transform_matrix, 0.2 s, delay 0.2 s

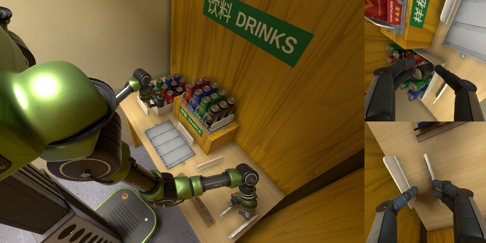R 429 -571 113, 0 0 -100, 50 87 0, 27, tips 0 -23 145, 12 22 147, -12 22 147. L 603 147 212, 63 -10 -77, -77 2 -63, 38, tips 0 28 146, 12 -27 147, -12 -27 147. Base. Camera 45 -471 1010, 52 38 -77, 65 -76 6
right matrix: -0.866 0.500 0.001 0.429 0.500 0.866 0.000 -0.571 -0.001 0.000 -1.000 0.113; gripper: 0.027; thumb: 0.000 -0.023 0.145; index: 0.012 0.022 0.147; middle: -0.012 0.022 0.147
left matrix: -0.077 -0.775 0.628 0.603 -0.995 0.020 -0.098 0.147 0.063 -0.632 -0.772 0.212; gripper: 0.038; thumb: 0.000 0.028 0.146; index: 0.012 -0.027 0.147; middle: -0.012 -0.027 0.147
base: 0.000 0.000 0.000

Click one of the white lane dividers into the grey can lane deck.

right matrix: -0.866 0.500 0.001 0.429 0.500 0.866 -0.001 -0.570 -0.001 -0.001 -1.000 0.114
left matrix: -0.183 -0.762 0.621 0.602 -0.971 0.238 0.005 0.261 -0.151 -0.603 -0.783 0.212; gripper: 0.000; thumb: 0.000 0.000 0.135; index: 0.012 -0.004 0.140; middle: -0.012 -0.004 0.140
